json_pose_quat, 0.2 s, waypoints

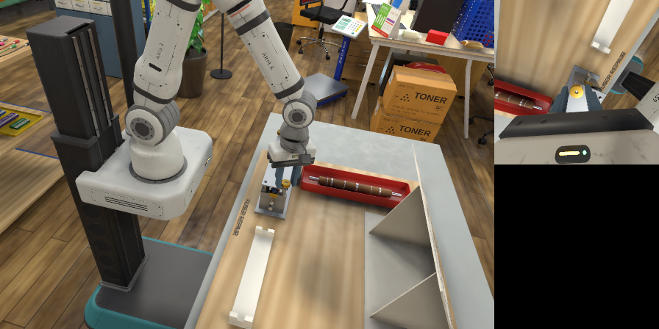R 433 -11 139, 1 0 -100, -89 -46 -1, 32. Base. Camera 439 -695 733, -13 77 -63, 97 23 7
{"arm": {"position": [0.433, -0.011, 0.139], "rotation": [0.004, -0.854, 0.520, -0.002], "gripper": 0.032}, "base": [0.000, 0.000, 0.000]}

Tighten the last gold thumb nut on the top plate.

{"arm": {"position": [0.432, -0.011, 0.139], "rotation": [0.004, -0.953, 0.302, -0.005], "gripper": 0.015}}
